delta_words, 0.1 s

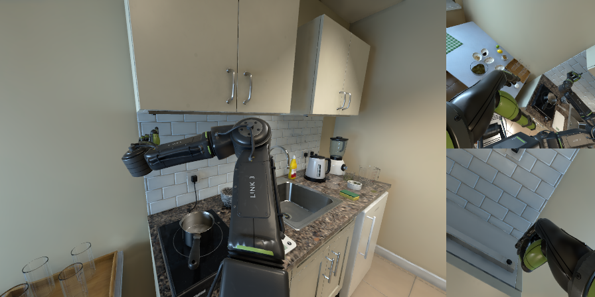R -263 44 583, -13 -72 68, -31 68 66, 0, tips 21 44 80, 18 48 125, 6 44 74, -10 40 66, -22 38 60. L -308 -62 -79, 44 49 75, 88 -38 -27, 96, tips 15 12 123, 21 -106 124, 4 -106 125, -13 -107 122, -28 -104 102. Camera 1472, 0 20 98, 100 0 0

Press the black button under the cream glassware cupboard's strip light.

R up 1 near 1t500501500i500500500m500500500r500500500l500500500 L right 0 tipaway 0
